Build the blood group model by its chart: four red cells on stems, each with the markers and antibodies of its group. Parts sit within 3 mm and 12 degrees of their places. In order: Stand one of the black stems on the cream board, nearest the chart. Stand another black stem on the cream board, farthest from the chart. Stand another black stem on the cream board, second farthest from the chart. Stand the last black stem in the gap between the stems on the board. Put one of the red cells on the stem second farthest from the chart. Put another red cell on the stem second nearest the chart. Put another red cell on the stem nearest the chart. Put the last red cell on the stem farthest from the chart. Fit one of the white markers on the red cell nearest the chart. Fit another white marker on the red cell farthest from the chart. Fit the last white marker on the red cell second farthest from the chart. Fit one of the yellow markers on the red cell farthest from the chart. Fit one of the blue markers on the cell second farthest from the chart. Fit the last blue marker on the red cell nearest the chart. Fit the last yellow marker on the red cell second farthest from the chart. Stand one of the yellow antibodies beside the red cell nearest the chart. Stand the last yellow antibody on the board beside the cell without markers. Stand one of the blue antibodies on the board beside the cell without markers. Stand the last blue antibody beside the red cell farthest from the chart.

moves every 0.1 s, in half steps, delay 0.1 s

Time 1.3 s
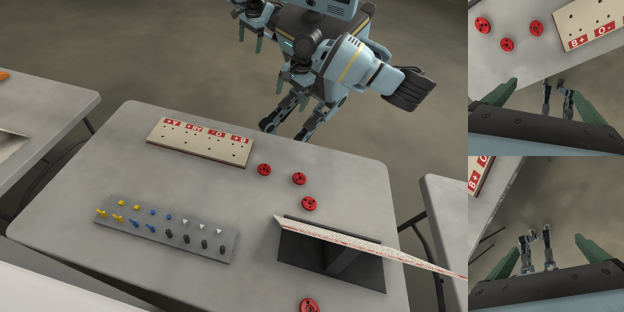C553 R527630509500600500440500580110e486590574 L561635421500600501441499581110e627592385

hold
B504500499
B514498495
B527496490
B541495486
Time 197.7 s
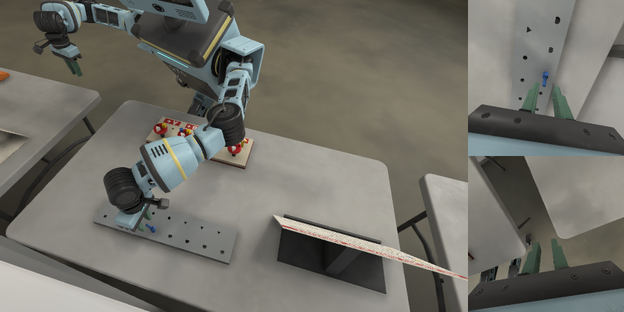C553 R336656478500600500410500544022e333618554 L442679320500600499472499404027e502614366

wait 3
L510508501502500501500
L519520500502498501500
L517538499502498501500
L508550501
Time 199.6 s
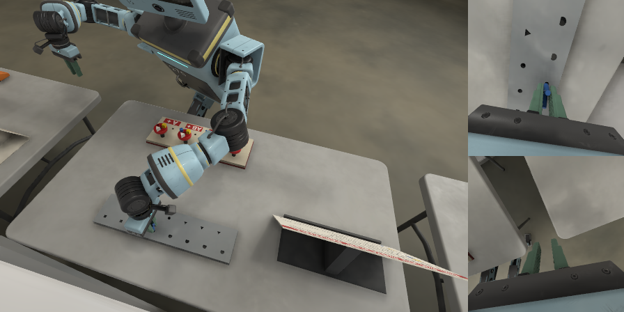C553 R336656478500600500410500544022e333618554 L445687321500600500473500404012e505618365

L488468591
L487468614
Re499500502 L486470624e528468503
L485472626e513468504
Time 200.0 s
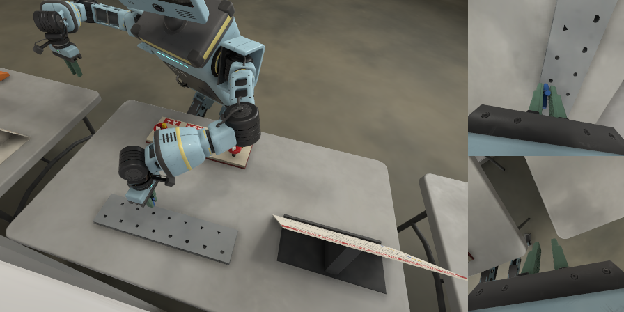C553 R336656478500600500410500544022e333618554 L443680342500600500473499404012e513613365

L485472628
L485474628
L484474630
L484474630
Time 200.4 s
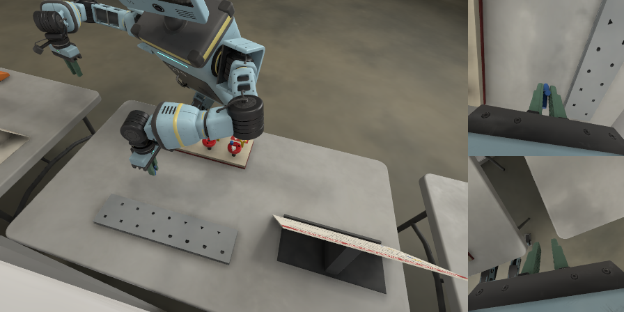C553 R336656478500600500410500544022e333618554 L440673370500600500473500404012e515607366

L484474630e460474506
L484474630502502501500e451468509
L484478630e441468512
L483480632e429468516
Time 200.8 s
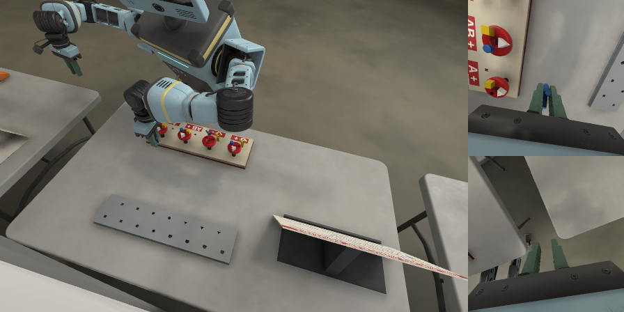C553 R336656478500600500410500544022e333618554 L437668397500600500472500404012e507601367

L483490632
L483500632
L485522626
L487544616e396506539
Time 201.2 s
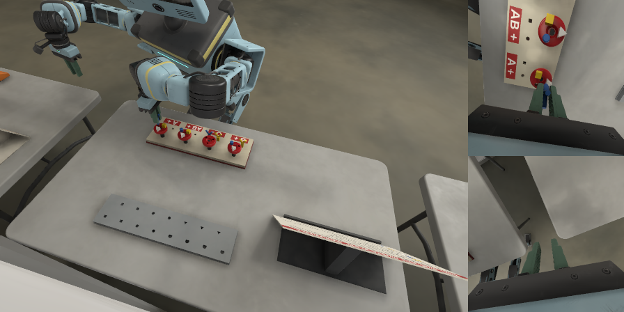C553 R336656478500600500410500544022e333618554 L433668429500600500472500404012e483595374

L489568583e413526534
L494582551e435540525
L497568522
L500544506
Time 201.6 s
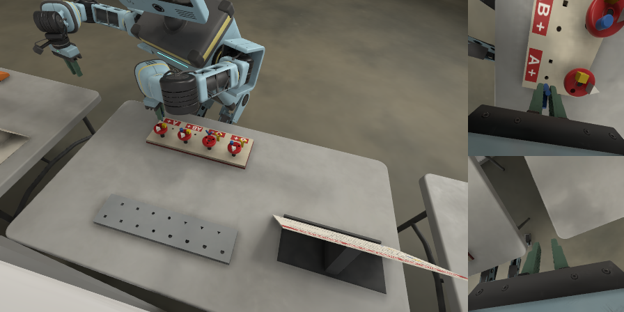C553 R336656478500600500410500544022e333618554 L432681442501600500472501404012e470600380

L500522500
hold
hold
hold
L501500496500502500500
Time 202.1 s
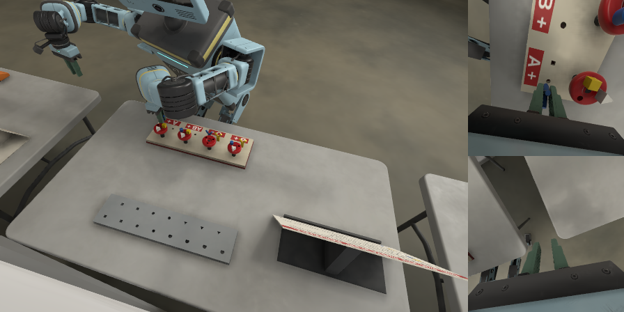C553 R336656478500600500410500544022e333618554 L432685442500600501472501404012e468604380

L504502493
L507504492
L506506494500502500500
L503508497
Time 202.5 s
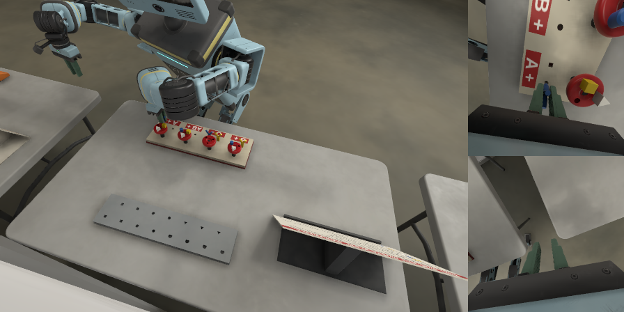C553 R336656478500600500410500544022e333618554 L433686441500600501472501404012e469604379

L502510501
L500512500
L500512500
L500512500
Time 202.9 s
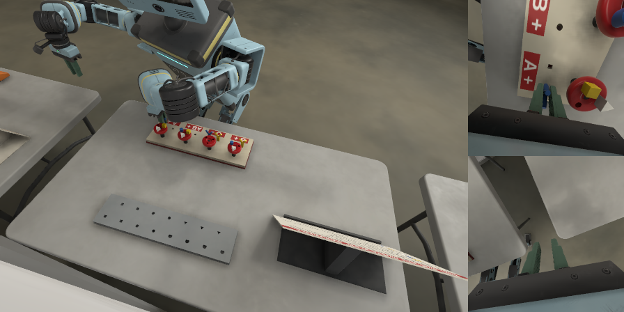C553 R336656478500600500410500544022e333618554 L433688440500600501471501404012e469606379

L500512500498500499500
L500512500
hold
L501506498
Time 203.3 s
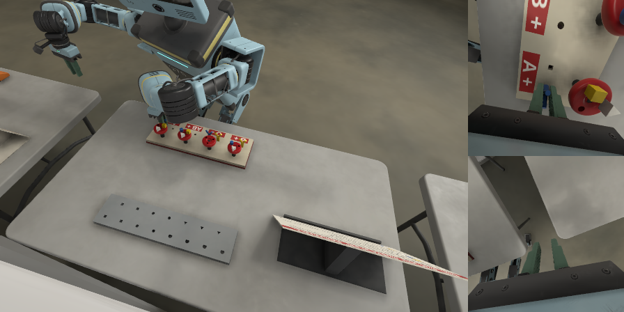C553 R336656478500600500410500544022e333618554 L433690441500600500471500404012e468607379

hold
hold
L500500500
hold
hold
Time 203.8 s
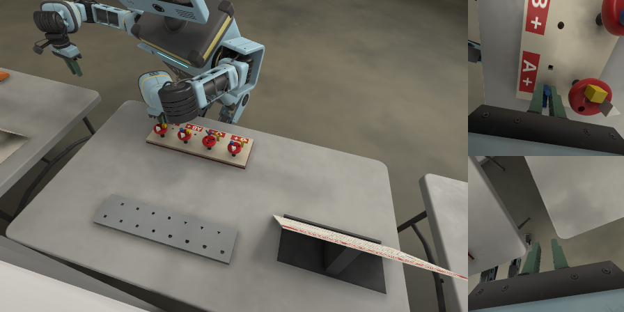C553 R336656478500600500410500544022e333619554 L433690441500600500471500404012e468607379

hold
L500500500500500500510
hold
hold
hold
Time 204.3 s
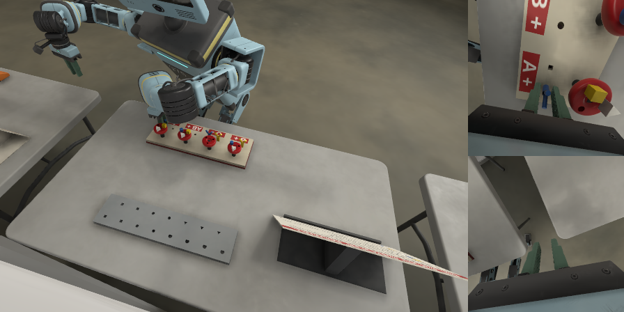C553 R336656478500600500410500544022e333618554 L433690441500600500471500404022e468607379

L500498500
L500488500
L500472500
L500448500
L502428501500500500540
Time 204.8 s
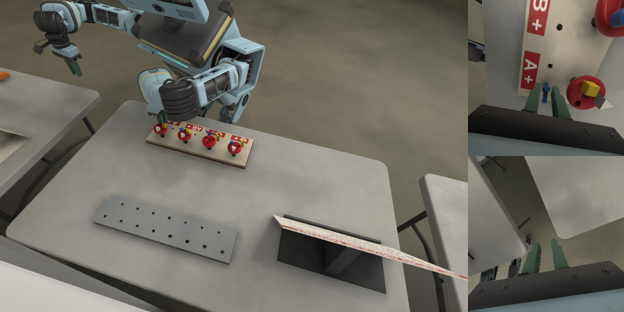C553 R336656478500600500410500544022e333618554 L433686441500600500471500404022e469605379

L502420501500500500540
L500424500500494500540e523452501
L504438501500478500540e519454506
L508450503500460500538e517462506
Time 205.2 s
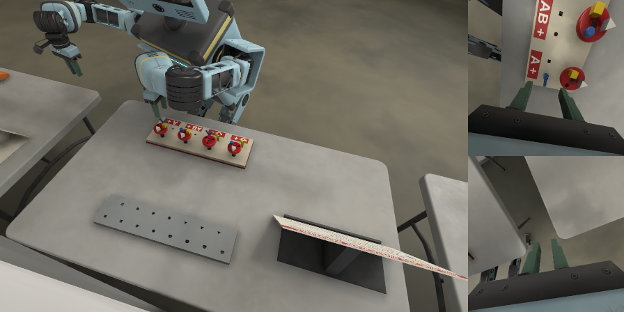C553 R336656478500600500410500544022e333618554 L433669440500600500474500403059e474596379

L513458504502448501500e520466504
L516460503502444501500e523462506
L518460504500444500500
L518460504500444500500
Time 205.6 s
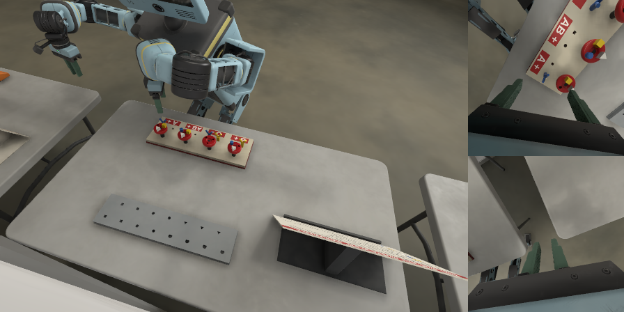C553 R336656478500600500410500544022e333618554 L436660441499600500513500401090e478587380

L518460504500444500500
L520462504500446500500e520488498
L517464506500450500500e514504490
L516470503501456498500e510508491
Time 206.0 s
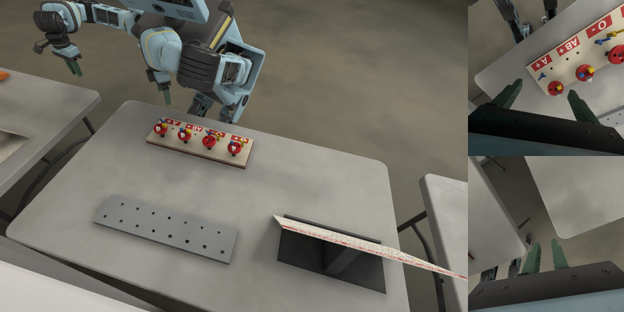C553 R336656478500600500410500544022e333619554 L441650442499600500556500417090e484581381

L514476503501470498500e508502494
L509482503500482500500
L504490501
hold
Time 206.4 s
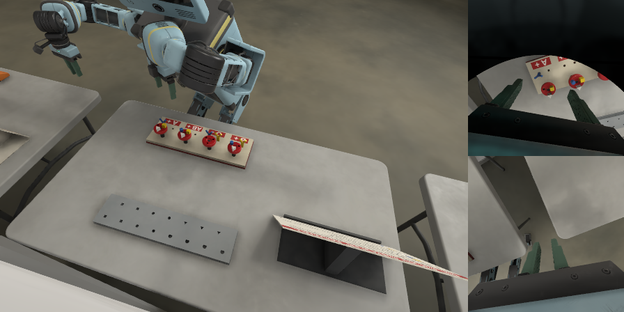C553 R336656478500600500410500544022e333618554 L443646442500600500569500427090e485581380

L500500500
hold
hold
hold
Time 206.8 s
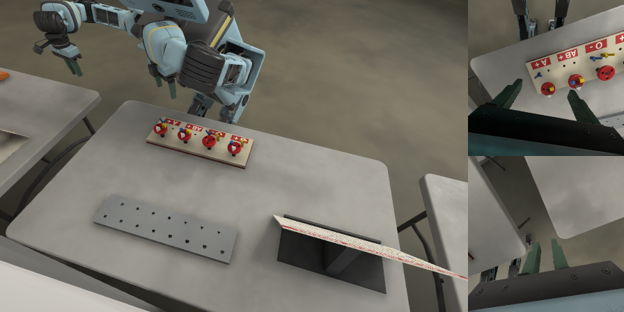C553 R336656478500600500410500544022e333618554 L443646442500600500568500427090e486581380

hold
hold
hold
hold
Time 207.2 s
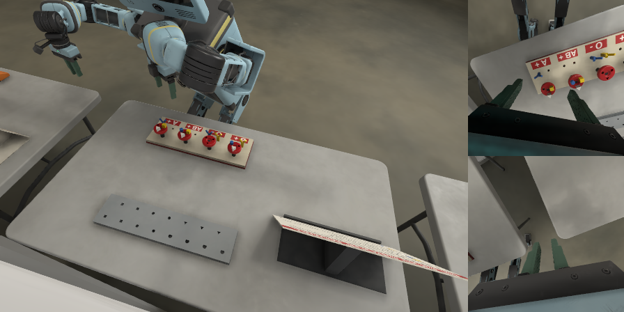C553 R336656478500600500410500544022e333618554 L443646442500600500568500427090e486581380

done
